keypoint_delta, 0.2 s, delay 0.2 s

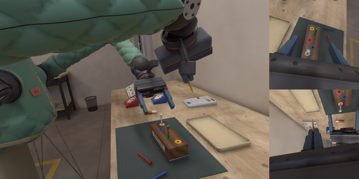R 134 86 394, 30 75 59, -95 31 8, 4. L 57 195 464, 19 60 -78, -97 0 -24, 85. Camera 1163, -3 25 97, 99 13 0

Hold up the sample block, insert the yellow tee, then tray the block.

R500500499495502501504499500 L502526491
